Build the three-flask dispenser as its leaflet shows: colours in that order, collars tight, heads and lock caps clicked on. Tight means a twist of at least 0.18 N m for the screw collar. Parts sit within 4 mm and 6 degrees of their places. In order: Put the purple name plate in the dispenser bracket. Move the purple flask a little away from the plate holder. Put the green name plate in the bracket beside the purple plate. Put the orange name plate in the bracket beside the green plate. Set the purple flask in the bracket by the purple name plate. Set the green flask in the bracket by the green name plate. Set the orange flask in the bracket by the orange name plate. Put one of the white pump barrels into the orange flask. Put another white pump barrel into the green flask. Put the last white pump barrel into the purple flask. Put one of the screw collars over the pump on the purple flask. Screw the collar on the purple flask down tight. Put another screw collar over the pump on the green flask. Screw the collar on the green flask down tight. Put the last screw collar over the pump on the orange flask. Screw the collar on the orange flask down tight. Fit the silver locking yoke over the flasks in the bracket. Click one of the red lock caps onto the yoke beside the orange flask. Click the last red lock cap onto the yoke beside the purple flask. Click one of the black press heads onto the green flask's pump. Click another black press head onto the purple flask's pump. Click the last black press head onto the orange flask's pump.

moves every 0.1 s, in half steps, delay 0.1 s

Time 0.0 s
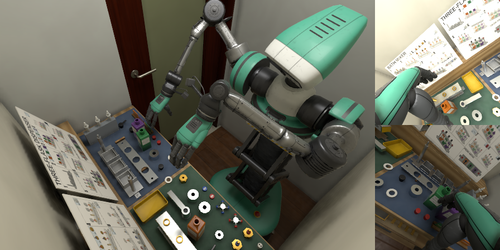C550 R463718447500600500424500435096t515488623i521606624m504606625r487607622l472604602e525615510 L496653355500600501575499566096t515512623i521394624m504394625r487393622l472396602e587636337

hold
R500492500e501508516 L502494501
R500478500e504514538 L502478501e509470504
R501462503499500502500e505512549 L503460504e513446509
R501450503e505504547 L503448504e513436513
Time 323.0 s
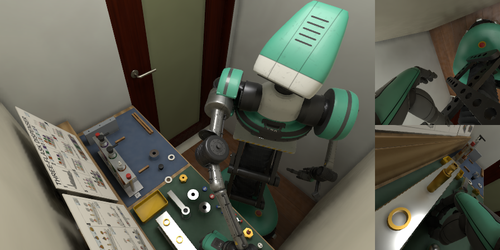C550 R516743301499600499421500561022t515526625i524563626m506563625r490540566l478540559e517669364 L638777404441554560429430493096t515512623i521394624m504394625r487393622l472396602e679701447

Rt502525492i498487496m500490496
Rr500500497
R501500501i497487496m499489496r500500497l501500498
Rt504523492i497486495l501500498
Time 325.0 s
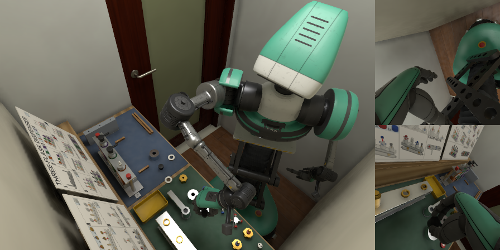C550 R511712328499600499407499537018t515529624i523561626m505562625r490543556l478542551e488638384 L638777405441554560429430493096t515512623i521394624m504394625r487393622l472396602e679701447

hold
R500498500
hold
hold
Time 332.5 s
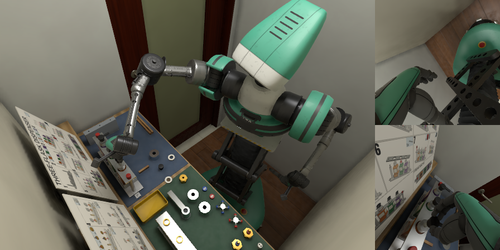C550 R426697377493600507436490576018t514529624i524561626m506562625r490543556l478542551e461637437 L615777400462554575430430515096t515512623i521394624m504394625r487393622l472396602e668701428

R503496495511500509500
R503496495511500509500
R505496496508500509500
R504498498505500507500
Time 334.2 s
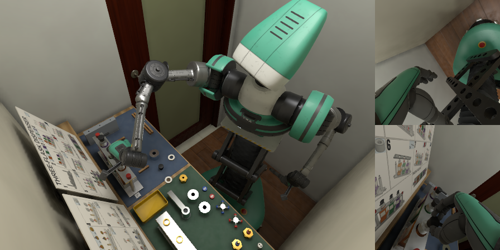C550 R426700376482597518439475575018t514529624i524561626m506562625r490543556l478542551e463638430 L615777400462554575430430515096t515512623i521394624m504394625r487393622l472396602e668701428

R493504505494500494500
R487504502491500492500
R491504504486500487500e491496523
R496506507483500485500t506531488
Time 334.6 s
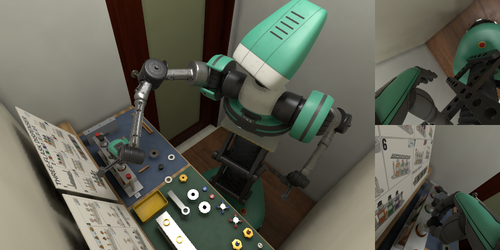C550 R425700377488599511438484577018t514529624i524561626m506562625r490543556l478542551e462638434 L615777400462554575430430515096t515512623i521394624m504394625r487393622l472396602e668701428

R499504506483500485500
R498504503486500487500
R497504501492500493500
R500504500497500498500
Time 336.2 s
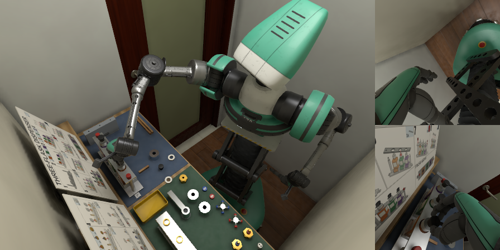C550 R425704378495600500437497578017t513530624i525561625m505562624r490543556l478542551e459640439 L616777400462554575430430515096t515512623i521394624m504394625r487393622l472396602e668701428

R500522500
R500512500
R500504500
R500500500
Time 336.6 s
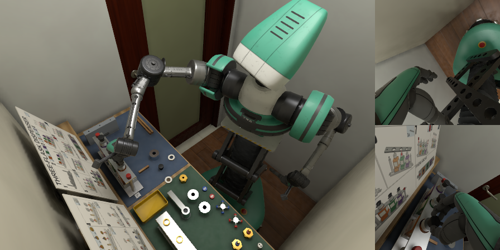C550 R425703378496600501437497578017t513530624i525561625m504562624r490543556l478542551e459640439 L615777400462554575430430515096t515512623i521394624m504394625r487393622l472396602e668701428

R500498500
hold
Rt505529488i496484494m501487494
Rt504523492i497487496m501490496
R500500500500502500500
R500500500500508500500
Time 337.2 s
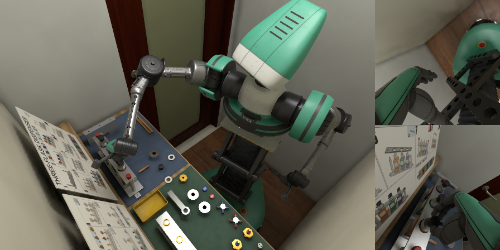C550 R425703378496600501437497578018t513530624i524562626m505563624r490543556l478542551e459640439 L615777400462554575430430515096t515512623i521394624m504394625r487393622l472396602e668701428

R500500500500514500500m500489496e505498487
R500500500500522500500
R500500500500526500500
R500500500501522498500
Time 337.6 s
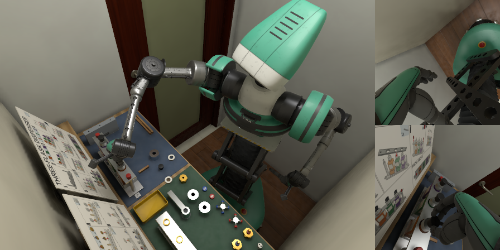C550 R425703378496600501447497585018t511529624i525561626m505563625r490543556l478542551e460640436 L615777400462554575430430515096t515512623i521394624m504394625r487393622l472396602e668701428

R500500500501516498500t508527490i497486495m500486494
R502500501500510500500t509530488i497485494m500485493
Rt509533486i496483493m500483492
hold
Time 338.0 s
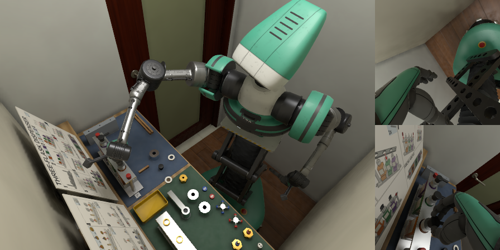C550 R425703378497600502456497590017t511530624i525560626m505563625r490543556l478542551e461641434 L615777400462554575430430515096t515512623i521394624m504394625r487393622l472396602e668701428

hold
Rt504517495i498491497m500491497
R500500500500498500500t501500500i501500500m500499500
Rt500499500i500501500m500501500
Rt500499500i500502500m500502500
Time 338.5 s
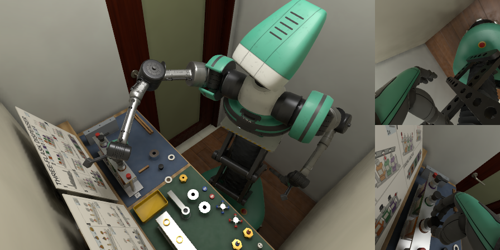C550 R425703378497600502455497589020t511528624i526561626m506564625r490543556l478542551e461641434 L615777400462554575430430515096t515512623i521394624m504394625r487393622l472396602e668701428

R500500500500502500500t500499500i500502500m500502500
R500496500t500501500i500500499m500500499
R500478504500500500500t501495500i500507500m500505500r500499501l500499501
R500460512498494499500t502490500i499513500m500511500r500499502l501498503
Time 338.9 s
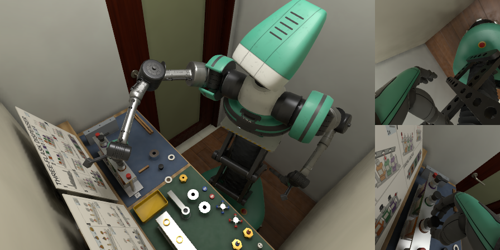C550 R425702378497600502456497590023t511527624i526563625m506565625r490543556l478542551e461640435 L615777400462554575430430515096t515512623i521394624m504394625r487393622l472396602e668701428

R504460533498484499500t503485500i498517500m500516500r500498506l501498505
R507470552500472500500t502483500i498517500m500518500r500499504e486474575
R506480561500466500500t502483500i499517500m500518500e486478587
R507486560501462498500t501482500i500517500m501518500r500500502l500500502
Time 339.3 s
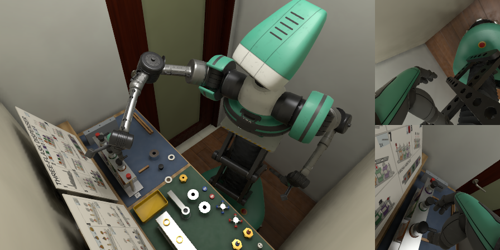C550 R426695386497600501443498582059t514510624i524583626m506584625r490541561l479539556e458635449 L615777400462554575430430515096t515512623i521394624m504394625r487393622l472396602e668701428

R508492553501462498500t501482499i500514500m501518500
R506494550501462498500t500486499i500514499m500514500r500500502l500500502
R505492547500464500500t500492499m500508500r500500502l500500502
R507492548500464500500
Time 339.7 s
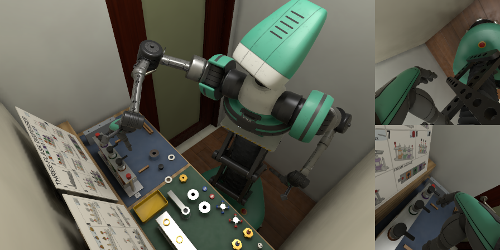C550 R428693398498600500420498560096t515489623i524604625m506606625r490541563l478539558e457638468 L615777400462554575430430515096t515512623i521394624m504394625r487393622l472396602e668701428

R507494548501462498500r500500502
R505496547501462498500l501500501
R505496547500462500500r500500502
R504494549500462500500r500499501
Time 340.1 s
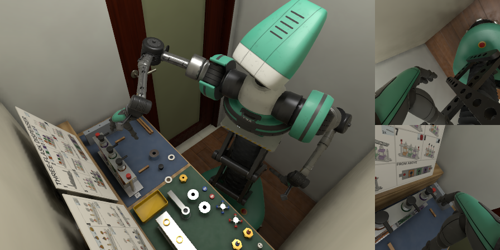C550 R429692407498600500408498539096t515488623i524605624m506606625r490541565l479539559e458647485 L615777400462554575430430515096t515512623i521394624m504394625r487393622l472396602e668701428

R505494551501464498500
R506494554501464498500
R508496558500464500500
R507496560500466500500
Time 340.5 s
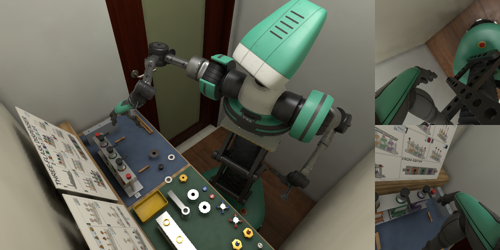C550 R431691420499600500400499509096t515488623i524605624m506606625r490540566l479539560e465664501 L615777400462554575430430515096t515512623i521394624m504394625r487393622l472396602e668701428

R506496554500472500500e544568548
R504496544503480499500
R504500525503490499500
hold
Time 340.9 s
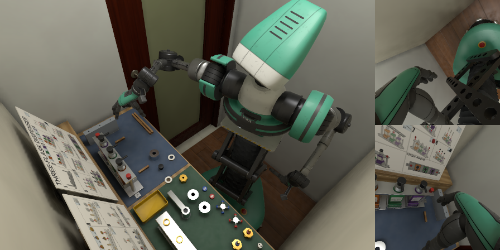C550 R432690429499600500400499494096t515488623i524605624m506606625r490540566l479539560e472675509 L615777400462554575430430515096t515512623i521394624m504394625r487393622l472396602e668701428

hold
hold
hold
hold
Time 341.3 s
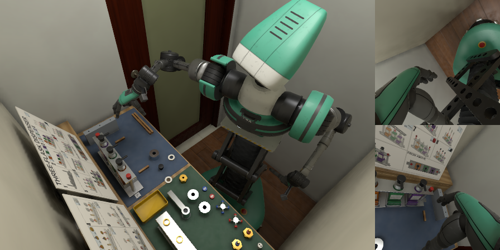C550 R432690430499600500400499493096t515488623i524605624m506606625r490540566l479539560e472675509 L615777400462554575430430515096t515512623i521394624m504394625r487393622l472396602e668701428

hold
hold
hold
hold
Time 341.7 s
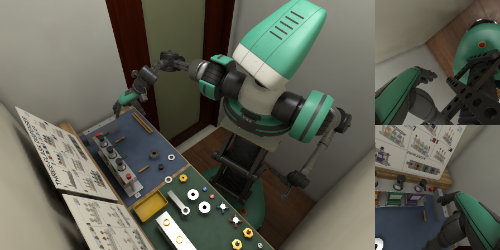C550 R432690430500600500400500494096t515488623i524605624m506606625r490540566l479539560e472675509 L615777400462554575430430515096t515512623i521394624m504394625r487393622l472396602e668701428

hold
hold
hold
hold
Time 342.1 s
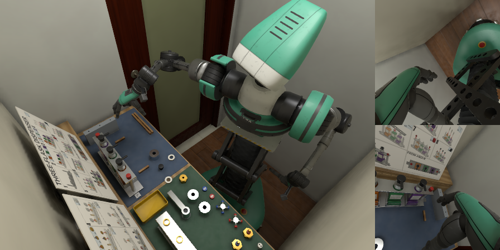C550 R432690430500600500400500494096t515488623i524605624m506606625r490540566l479539560e472675509 L615777400462554575430430515096t515512623i521394624m504394625r487393622l472396602e668701428

done
